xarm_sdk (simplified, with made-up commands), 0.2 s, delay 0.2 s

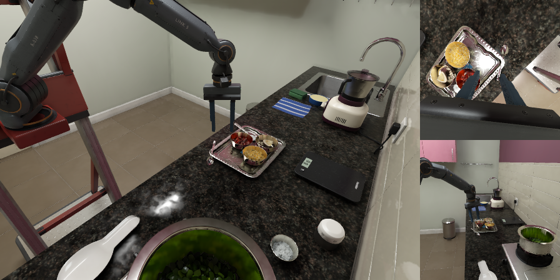R 556 452 109, 16 -5 -99, -84 -53 -11, 57. Camera 933 -148 565, -47 66 -59, 78 62 6
arm.set_servo_cartesian([556.3, 452.4, 109.3, -173.5, -7.2, -58.5])
arm.set_gripper_position(382)

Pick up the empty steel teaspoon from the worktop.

arm.set_servo_cartesian([523.3, 452.7, 79.0, -172.7, -11.5, -62.5])
